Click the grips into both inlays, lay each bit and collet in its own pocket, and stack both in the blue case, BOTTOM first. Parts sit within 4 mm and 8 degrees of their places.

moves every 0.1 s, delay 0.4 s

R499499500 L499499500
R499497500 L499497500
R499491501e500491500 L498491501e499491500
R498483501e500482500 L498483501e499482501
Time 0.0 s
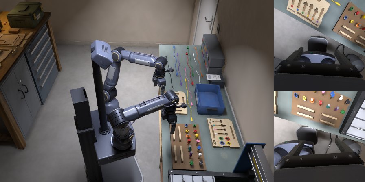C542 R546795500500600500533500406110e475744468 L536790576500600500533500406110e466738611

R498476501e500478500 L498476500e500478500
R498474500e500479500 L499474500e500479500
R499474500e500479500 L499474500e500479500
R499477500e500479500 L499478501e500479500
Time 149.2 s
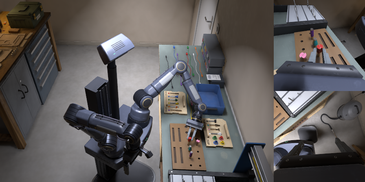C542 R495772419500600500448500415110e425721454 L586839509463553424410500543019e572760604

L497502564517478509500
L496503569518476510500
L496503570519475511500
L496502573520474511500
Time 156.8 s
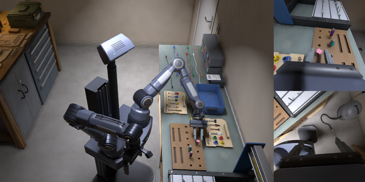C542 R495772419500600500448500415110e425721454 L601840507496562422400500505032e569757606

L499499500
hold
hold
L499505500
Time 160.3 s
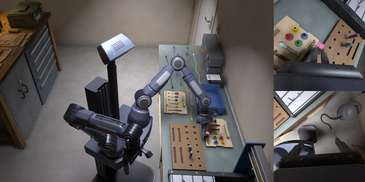C542 R495772419500600500448500415110e425721454 L615840521503586450415476453011e565738587

L526495525520473518500
L525497524520474517500
L520500521518477515500
L515505516514482511500
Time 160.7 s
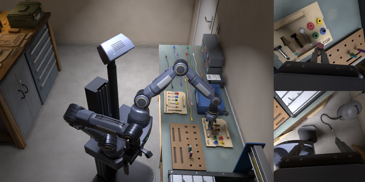C542 R495772419500600500448500415110e425721454 L625838531494597476446476419011e568737573

L511511511509488508500
L506514507505493505500
L502513504
L500509502501499500500
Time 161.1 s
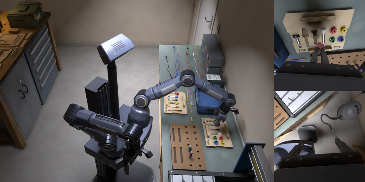C542 R495772419500600500448500415110e425721454 L636837540475597498484494402011e578749560

L500505501
hold
hold
hold
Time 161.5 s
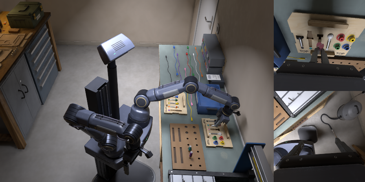C542 R495772419500600500448500415110e425721454 L638843543469595502493499400011e584760557

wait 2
L500504500
L501509500
L501512500
L500513500
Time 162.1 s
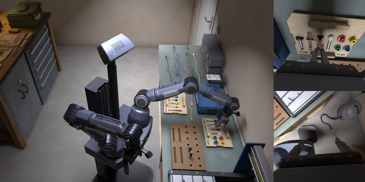C542 R495772419500600500448500415110e425721454 L639844543469595502493500400011e585760557

L499511500
L498507500
L497504501
L495503501
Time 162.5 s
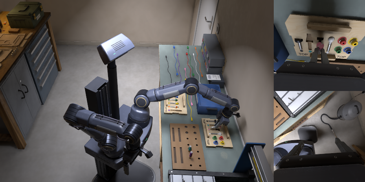C542 R495772419500600500448500415110e425721454 L639847543469595502493500400011e586763556

L496502501
L498503500
L499504500500500501500
L499504500500500501510
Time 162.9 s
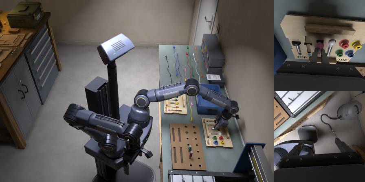C542 R495772419500600500448500415110e425721454 L639852543469595502493500400011e586764556

L498503500500500500505
hold
hold
hold
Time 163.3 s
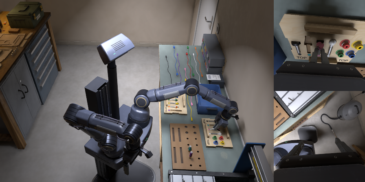C542 R495772419500600500448500415110e425721454 L638852543469595502493500400011e586765556

hold
hold
hold
hold
